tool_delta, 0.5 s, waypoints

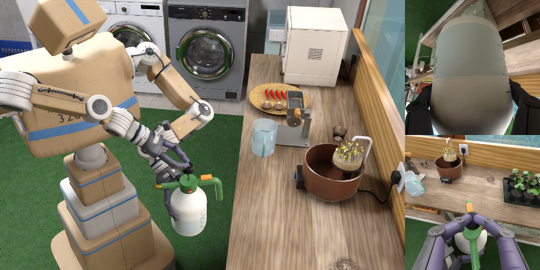R -57 764 868, 77 64 2, 2 0 -100, 2, tips 0 -10 146, 0 9 147. L -51 960 873, 60 57 -56, 69 -1 73, 109, tips 0 61 147, 0 -65 147. Camera 1081, 0 61 80, 100 1 0

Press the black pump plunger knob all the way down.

R473500521500500500502t500500501i500500500 L497500497500500500485t500461498i500559496
